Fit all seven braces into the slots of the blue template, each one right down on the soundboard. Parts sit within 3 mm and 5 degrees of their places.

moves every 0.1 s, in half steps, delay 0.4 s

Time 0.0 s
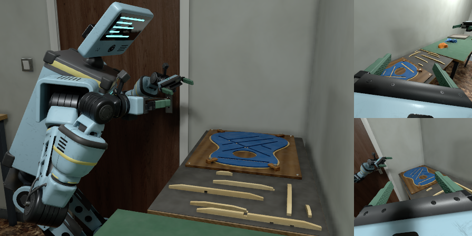C513 R482543497563507578578496437110e412607448 L507552621554508416419531451110e424584709

hold
R500494500 L500494500
R498480501499500498500e501484502 L498478501499500498500e499482498
R496462499e499468504 L497460499e495464497
R496448499499500498500e499454503 L497446499501500497500e497450497
R498442501e501446497 L498440501e501448496
R498442501e501446496 L498440501499500498500e498448494
R498452501500500500500e495454504 L498452501e494454494
R498460501e492458507 L498460501e491458492
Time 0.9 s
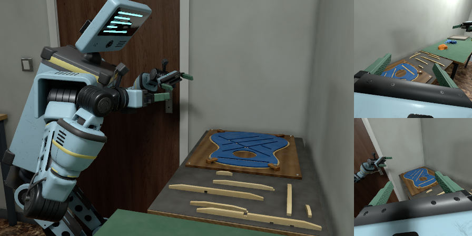C513 R482535497563507578578495437110e412600448 L507544621554507416419533451110e424577708

R500460500e491458505 L498458501e493458490
R502460499500500500500e489456504 L500462500e492462488
R502470499e485458505 L504474499501500502500e491466484
R506486500499500503500e480468508 L506490500501500504500e488476483
R509502501499500504500e485482505 L506508500500500506500e492492488
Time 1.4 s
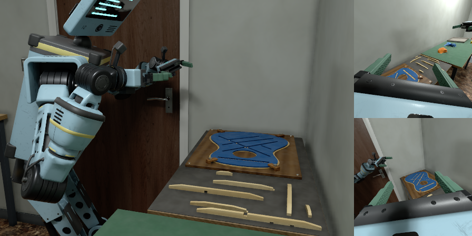C513 R481522497563506578578495437110e412589448 L506530621554506416420534451110e423567707

L504510501e498502494
R502506499
L498490501
hold
L497498499500498500460
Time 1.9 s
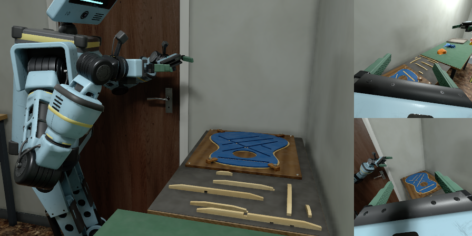C513 R483518497562507578578496438110e408580449 L507527621553508416418531451110e420559703

L495510497503496503460
L489528493505496509460
L479552486510492518460
L470574478514488525460
L463586476516486531500
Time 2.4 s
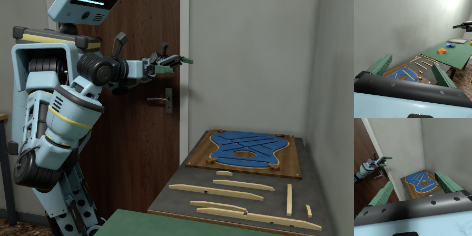C513 R482518497562507578578496438110e408580449 L507527621554508416419531450098e420560703

L461590476515486533500
L466582477513490529500e496532487
L468574477512492526500e502598445
L470570478512492526500e504640406
L466576479513492529500e499640383
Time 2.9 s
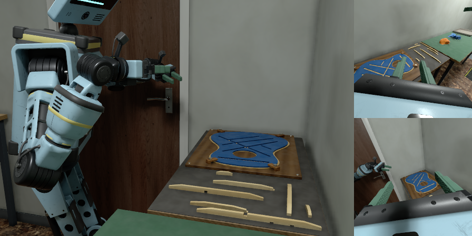C513 R482518497563507578578496438110e408580449 L499547615558531425419518444036e414555707

L466576479513492529500e494612387
L474556483509494522500e493570416
L482536491506498513500e495538451
L492516496504500505500e500516479
hold
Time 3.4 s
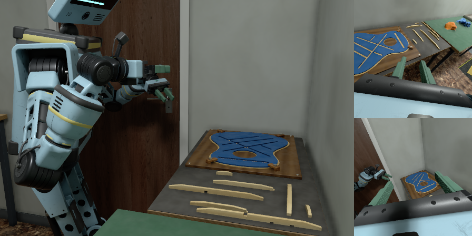C513 R482517497563507578578496438110e408580449 L490568610553554435421504439036e413585685

hold
hold
B502500501
B509501508
B522503520
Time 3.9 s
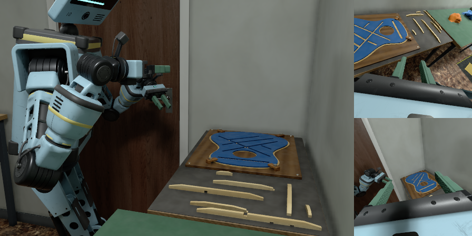C513 R482517497563507578578496438110e408580449 L488572609551558437422501438036e413590678

R509500502501500502500 B535506532
R513502502 B547508541
R509502504 B555509548
B560510553
B560510555
B559510553
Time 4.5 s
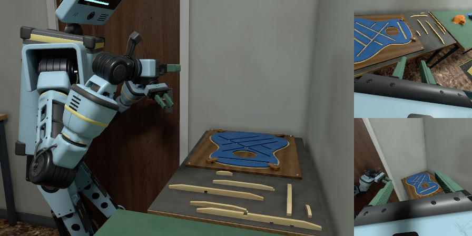C513 R498517505557507582582496443110e433580454 L495572618555558441426501433036e417590683

B553509548
B545508540
L494498498500500500500 B534506530
B521503519
hold
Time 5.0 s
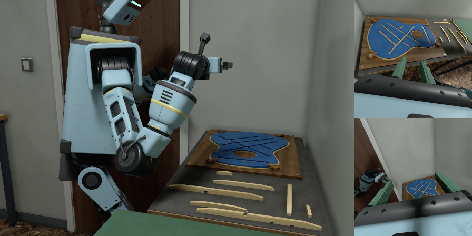C513 R541518537540508591592497460110e486580473 L516572646566559452441501419036e426590694

hold
hold
hold
hold
L504502502
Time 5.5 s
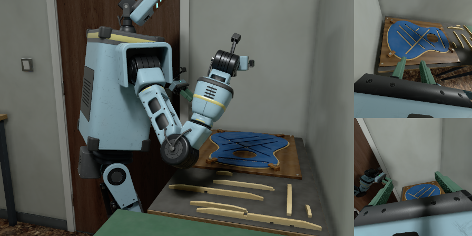C513 R556518553532508594595497468110e502580481 L523573659569559458447500415036e428590699

hold
hold
hold
hold
R498508494498496502460
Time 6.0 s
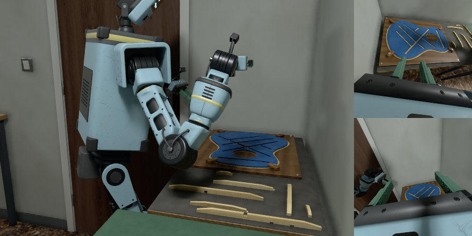C513 R555518551532508594595497468110e501580481 L522572659569559458447501415036e428590698

R495518486494490502460
R489534474490484504460
R485548465486476503460
R484558459482472503460
R482560455480470503471
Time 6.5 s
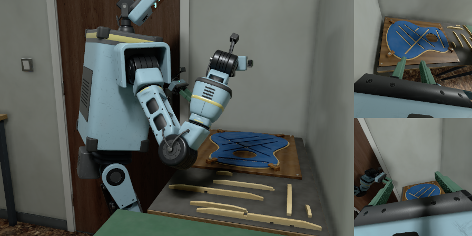C513 R554519551530509595595497470101e501580480 L522572659569559458447501415036e428590698

R480560453480470503500
R480560451480470503500
R482562451480470501500
R482562451480470499500e484468463
R480562451480470499500e476448447
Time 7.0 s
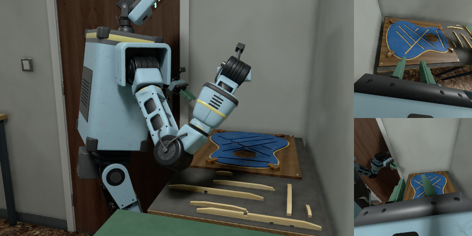C513 R551531541510522597599497491036e498580479 L522572658569559458447501415036e428590698

R480562449478468497500e476444447
R482560447480468495500e482444455
R482560447480470495500e484444459
R482560447480470493500e486442461
R482562447480470493500e491444468
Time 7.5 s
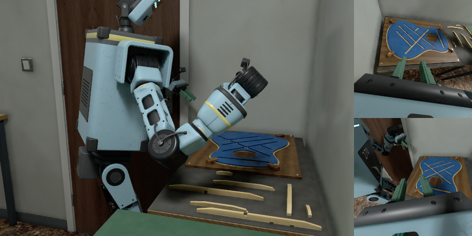C513 R545548527481540589598498522036e492570468 L522572658569558458447501415036e428590698

R482560445482470491500e493444472
R482558445482468489500e495446476
R484560445482468489500e497450480
R484558443485468487500e497456484
R486558443485470487500e499456486
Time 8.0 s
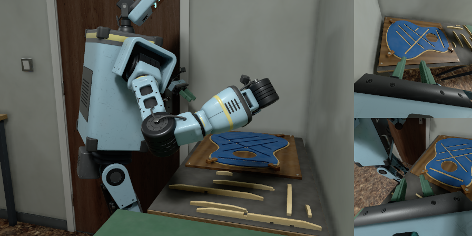C513 R540564513460556572587499549036e489555459 L522572658569559458447501415036e428590698

R486558443485470487500e501458488
R486558445485468485500e496464490
R486558445487468483500e494476492
R488556445489468483500
R490556446489468483500
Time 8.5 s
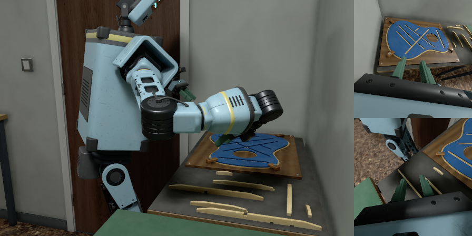C513 R537579499450569552572499570036e488545455 L522572658569559458447501415036e428590698

R490556448491470484500
R490556450491470484500
R492552458493474486500
R493546470496482490500e486514499
R497534484498490494500
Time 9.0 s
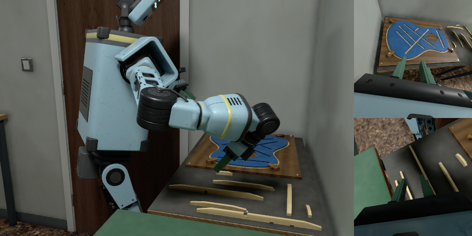C513 R534596483449582526545499589036e486541453 L522572658569559458447501415036e428590698

R500522494498496496500
hold
R500502500
hold
hold
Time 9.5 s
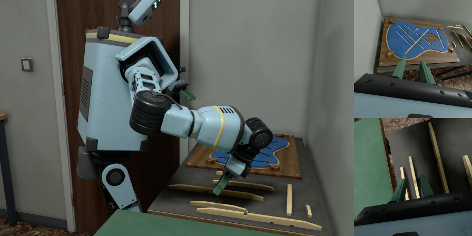C513 R532608475454587515530500595036e483543453 L522572658569559458447501415036e428590698

hold
R500506502
R498514502
R498524502
R498532502502500500500
R498534502
R498530502
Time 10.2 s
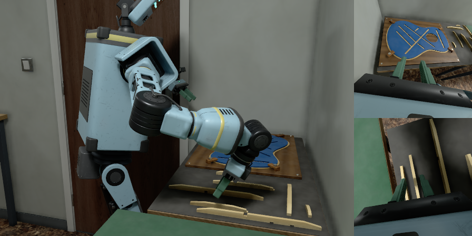C513 R532610475455588514530500595036e483543453 L522572658569559458447501415036e428590698

R500520502
R500510500
R500504500
hold
hold
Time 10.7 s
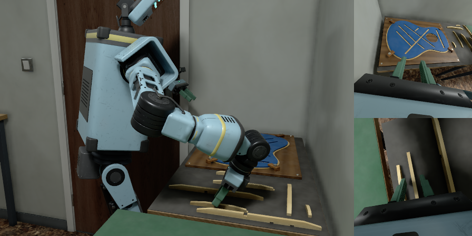C513 R532618475454588515530499595036e485544454 L522572658569559458447501415036e428590698

R500500500500500500464
hold
hold
hold
hold
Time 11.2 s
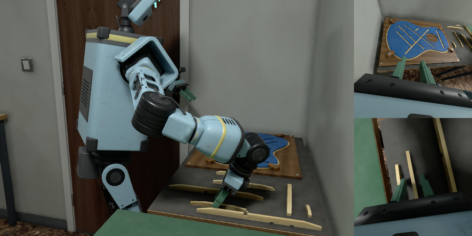C513 R532619475454588515530499595031e485544454 L522572658569559458447501415036e428590698

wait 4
Re496516504
Re490526506
R500500502e490530508
R500494502e492522506
R502482500
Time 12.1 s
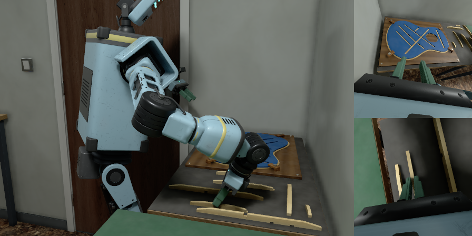C513 R532619475454588515530499595008e485544454 L522572658569559458447501415036e428590698

R502468502
R504452506500502500500e488504499
R507450522500510500500e494508502
R514464545500520500500
R521478567500528502500
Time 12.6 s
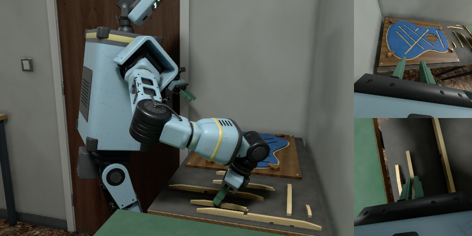C513 R532617475454588515530499595008e483549455 L522572658569559458447501415036e428590698

R526492581498534502500
R530498587498538500500
R530500589500538500500
R530500589500538502500
R530498589500538502500
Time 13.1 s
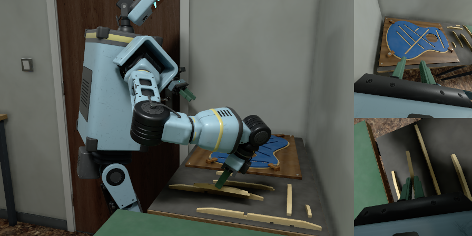C513 R535606487457588521545500589008e485550456 L522572658569559458447501415036e428590698

R530498589500538500500e536492508
R532500589500538500500
R530500589500538500500
R532500589500538502500
R532498589500538502500
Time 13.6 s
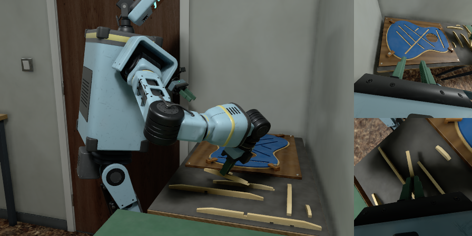C513 R543606510465588533573503568008e494550458 L522572658569559458447501415036e428590698

R534498590500538500500
R532498589500538500500
R532498589502538502500
R532498589502538502500
R530498589500538502500e534544548
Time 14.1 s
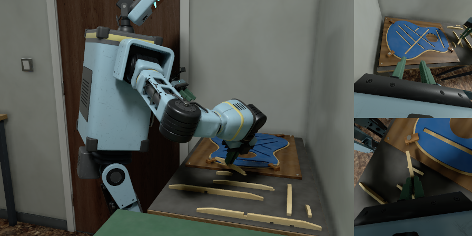C513 R551606534477588542592506539008e505553463 L522572658569559458447501415036e428590698

R530496587500538502500
R532496587500538502500
R532496585500538502500
R530498585502538502500
R530498585502538502500
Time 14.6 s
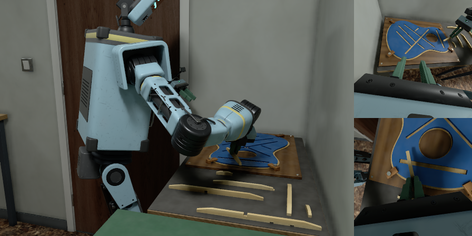C513 R560606558491588548600508504008e514567477 L522572658569559458447501415036e428590698

R530498585500538502500
R530496583500538502500
R530496583502538500500
R530498583502538500500
R528498583502536502500
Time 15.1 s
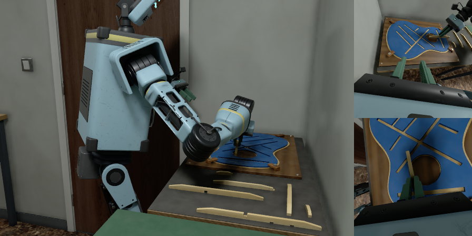C513 R568605581506587548595511469008e522578496 L522572658569559458447501415036e428590698

R530498583502536502500
R530498581502538502500
R528496581502538502500
R528496583502538500500
R528498583502538500500e512482589
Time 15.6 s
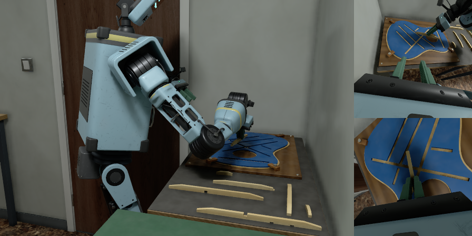C513 R577605603520587544578513439008e528583520 L522572658569559458447501415036e428590698

R528500581502536500500e527462575
R529500577504534500500e533452568
R525508569502532502500e527452563
R520516553502524502500e518460549
R513524531502514500500e511474526
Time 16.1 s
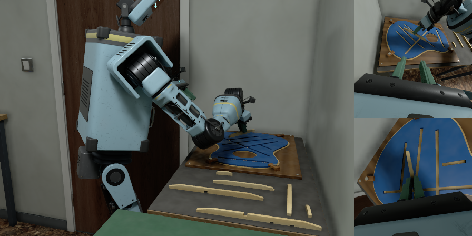C513 R585605626533587536551515415008e532579544 L522572658569559458447501415036e428590698

R503528512502506500500e506488508
R502524502e504494498
R500514500e504496496
hold
hold
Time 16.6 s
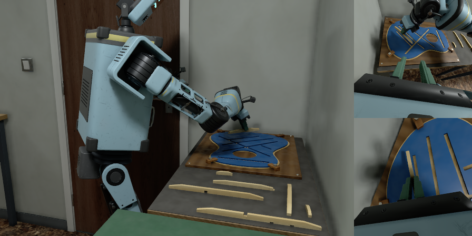C513 R590609640540587528531516406008e537570555 L522572659569559458447501415036e428590698

hold
hold
R500502498
R500506498500502500500
R500510496498502502500e504494498
